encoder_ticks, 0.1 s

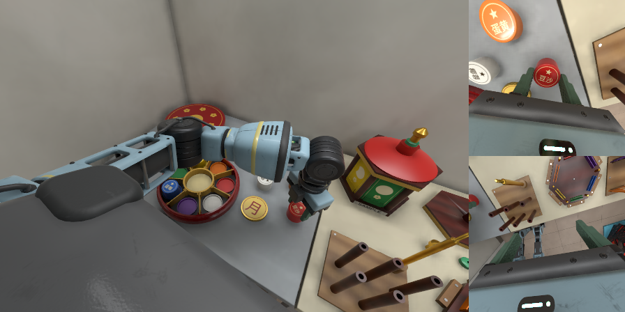R joints 131 64 -85 124 -73 102 -119, 389 -290 282, 1 1 -100, 0 -100 -1, 110. L joints 94 17 -81 91 70 -93 37, 489 43 53, 1 1 -100, -57 -82 -1, 50. Torso joints 429. Base. Head 34 46. Camera 168 45 540, 57 39 -72, 56 -83 0
3536,2781,1081,3454,1220,3208,697,110,3116,2247,1128,3087,2846,984,2470,50,429,0,0,2048,2437,2572

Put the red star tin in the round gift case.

3536,2781,1081,3454,1219,3208,697,110,3138,2254,1150,3107,2871,952,2478,39,430,0,0,2048,2436,2572
